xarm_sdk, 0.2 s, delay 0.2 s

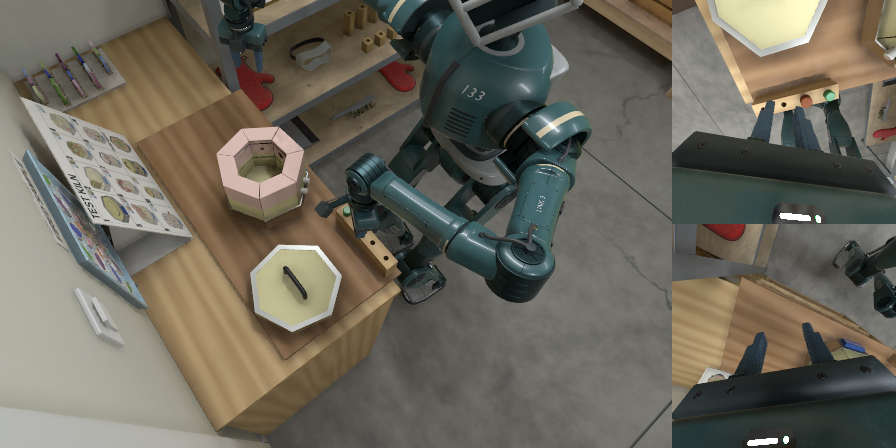R 411 -443 1009, 0 0 -100, -71 70 0, 50. L 400 113 992, 1 0 -100, -36 -93 0, 27. Base. Camera 678 468 1872, -24 -39 -89, -87 50 2
right.set_servo_cartesian([411.4, -443.3, 1009.0, -179.9, 0.0, -134.7])
right.set_gripper_position(390)
left.set_servo_cartesian([400.2, 113.0, 992.2, -179.8, -0.3, -20.8])
left.set_gripper_position(207)
base.move(0.0, 0.0, 0.0)

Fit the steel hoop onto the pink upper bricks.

right.set_servo_cartesian([411.5, -443.1, 1009.0, -179.9, -0.1, -134.6])
left.set_servo_cartesian([400.3, 113.4, 992.0, -179.9, -0.4, -20.8])
base.move(0.8, 9.6, -11.5)
